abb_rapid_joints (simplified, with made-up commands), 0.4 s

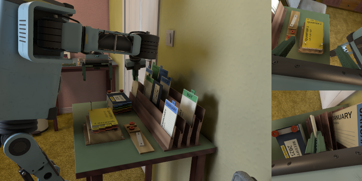R joints 97 27 -90 87 -102 70 -4, 553 -78 160, 20 20 -96, 90 -41 10, 3. L joints 88 13 -85 112 -84 54 -29, 256 -144 225, -38 -64 -67, -86 51 0, 110. Torso joints 487. Base. Camera -246 -952 470, 64 70 -31, 74 -67 2
T_ROB_R: MoveAbsJ [96.6,26.6,-89.8,87.4,-101.9,70.3,-4.1], v10, fine, tool0;
T_ROB_R: g_MoveTo 3.4;
T_ROB_L: MoveAbsJ [87.6,12.7,-84.8,111.9,-83.6,53.7,-29.0], v10, fine, tool0;
T_ROB_L: g_MoveTo 110.0;
Set_torso [486.6];
Set_base [0.0,0.0,0.0];

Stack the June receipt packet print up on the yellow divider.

T_ROB_R: MoveAbsJ [100.2,26.9,-87.5,88.3,-98.7,74.3,-4.0], v150, fine, tool0;
T_ROB_R: g_MoveTo 0.2;
Set_base [0.1,0.0,0.0];
